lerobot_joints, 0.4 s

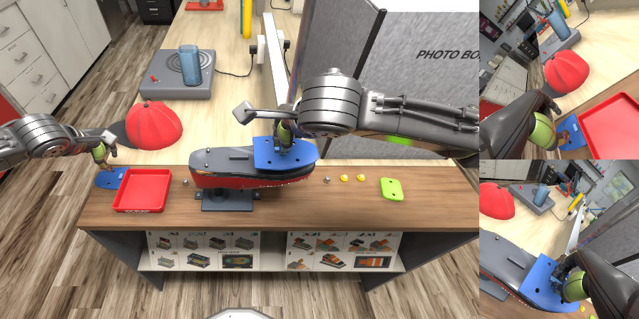R joints 82 37 -74 126 51 -99 81, 443 -90 1026, 4 0 -100, 100 1 4, 5, tips 15 38 124, 24 57 125, 6 58 125, -10 41 57, -22 40 52. L joints 80 71 -94 108 51 -53 54, 507 348 904, 1 3 -100, -100 -5 -1, 20, tips 15 -23 124, 15 -71 126, 6 -43 74, -10 -40 66, -21 -39 60. Torso joints 430. Base. Head 0 50. Camera 100 1 1395, 64 0 -77, 0 -100 0
{"right_j1.pos": 81.5, "right_j2.pos": 36.7, "right_j3.pos": -74.4, "right_j4.pos": 126.4, "right_j5.pos": 51.0, "right_j6.pos": -98.5, "right_j7.pos": 81.1, "right_grip.pos": 5, "right_thumb_x.pos": 14.9, "right_thumb_y.pos": 37.7, "right_thumb_z.pos": 123.9, "right_index_x.pos": 24.4, "right_index_y.pos": 57.4, "right_index_z.pos": 125.3, "right_middle_x.pos": 6.2, "right_middle_y.pos": 57.9, "right_middle_z.pos": 124.6, "right_ring_x.pos": -9.8, "right_ring_y.pos": 41.3, "right_ring_z.pos": 57.4, "right_little_x.pos": -21.5, "right_little_y.pos": 40.2, "right_little_z.pos": 52.2, "left_j1.pos": 79.8, "left_j2.pos": 70.6, "left_j3.pos": -94.3, "left_j4.pos": 107.7, "left_j5.pos": 50.9, "left_j6.pos": -52.9, "left_j7.pos": 54.2, "left_grip.pos": 20, "left_thumb_x.pos": 14.7, "left_thumb_y.pos": -22.7, "left_thumb_z.pos": 124.4, "left_index_x.pos": 15.0, "left_index_y.pos": -71.4, "left_index_z.pos": 125.8, "left_middle_x.pos": 6.5, "left_middle_y.pos": -43.1, "left_middle_z.pos": 73.7, "left_ring_x.pos": -9.8, "left_ring_y.pos": -40.0, "left_ring_z.pos": 65.8, "left_little_x.pos": -21.0, "left_little_y.pos": -39.0, "left_little_z.pos": 59.7, "t1.pos": 430.2, "forward.pos": 0.0, "left.pos": 0.0, "turn_left.pos": 0.0, "pan.pos": 0.0, "tilt.pos": 50.0}

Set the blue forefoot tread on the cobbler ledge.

{"right_j1.pos": 82.4, "right_j2.pos": 36.5, "right_j3.pos": -73.6, "right_j4.pos": 126.2, "right_j5.pos": 52.3, "right_j6.pos": -99.4, "right_j7.pos": 80.8, "right_grip.pos": 0, "right_thumb_x.pos": 17.0, "right_thumb_y.pos": 55.0, "right_thumb_z.pos": 117.1, "right_index_x.pos": 21.8, "right_index_y.pos": 47.4, "right_index_z.pos": 121.4, "right_middle_x.pos": 5.7, "right_middle_y.pos": 50.8, "right_middle_z.pos": 121.4, "right_ring_x.pos": -9.9, "right_ring_y.pos": 41.9, "right_ring_z.pos": 56.2, "right_little_x.pos": -21.3, "right_little_y.pos": 40.6, "right_little_z.pos": 51.8, "left_j1.pos": 79.7, "left_j2.pos": 70.6, "left_j3.pos": -94.3, "left_j4.pos": 107.7, "left_j5.pos": 50.9, "left_j6.pos": -52.9, "left_j7.pos": 54.3, "left_grip.pos": 21, "left_thumb_x.pos": 14.6, "left_thumb_y.pos": -22.8, "left_thumb_z.pos": 124.4, "left_index_x.pos": 15.0, "left_index_y.pos": -70.9, "left_index_z.pos": 125.8, "left_middle_x.pos": 6.4, "left_middle_y.pos": -43.2, "left_middle_z.pos": 73.7, "left_ring_x.pos": -9.9, "left_ring_y.pos": -39.9, "left_ring_z.pos": 65.7, "left_little_x.pos": -21.1, "left_little_y.pos": -39.1, "left_little_z.pos": 59.3, "t1.pos": 430.2, "forward.pos": 0.1, "left.pos": 0.1, "turn_left.pos": 0.0, "pan.pos": 0.0, "tilt.pos": 50.0}
